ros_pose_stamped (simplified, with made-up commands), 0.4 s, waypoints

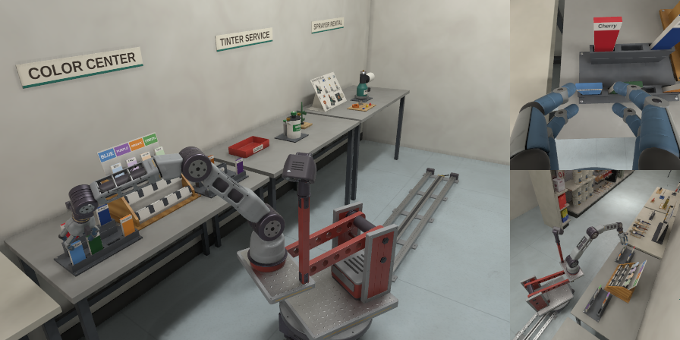R 1023 -123 141, 24 -50 -83, -90 -44 0, 54, tips 19 -35 147, 18 35 147, -18 35 147, -18 -35 146. Base. Camera 873 1214 903, -36 -84 -41, -91 42 -6
pose: {position: {x: 1.0225, y: -0.1233, z: 0.1414}, orientation: {x: 0.812, y: -0.505, z: 0.246, w: 0.156}}
gripper: {position: 0.0544}
thumb: {thumb_x: 0.0186, thumb_y: -0.0350, thumb_z: 0.1466}
index: {index_x: 0.0184, index_y: 0.0354, index_z: 0.1467}
middle: {middle_x: -0.0184, middle_y: 0.0350, middle_z: 0.1466}
ring: {ring_x: -0.0184, ring_y: -0.0347, ring_z: 0.1463}
base: {forward: 0.0000, left: 0.0000, turn_left: 0.000}

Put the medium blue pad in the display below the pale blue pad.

pose: {position: {x: 1.0306, y: -0.1177, z: 0.1291}, orientation: {x: 0.814, y: -0.504, z: 0.244, w: 0.155}}
gripper: {position: 0.0546}
thumb: {thumb_x: 0.0186, thumb_y: -0.0351, thumb_z: 0.1467}
index: {index_x: 0.0184, index_y: 0.0355, index_z: 0.1467}
middle: {middle_x: -0.0184, middle_y: 0.0349, middle_z: 0.1462}
ring: {ring_x: -0.0184, ring_y: -0.0343, ring_z: 0.1464}
base: {forward: 0.0000, left: 0.0000, turn_left: 0.001}
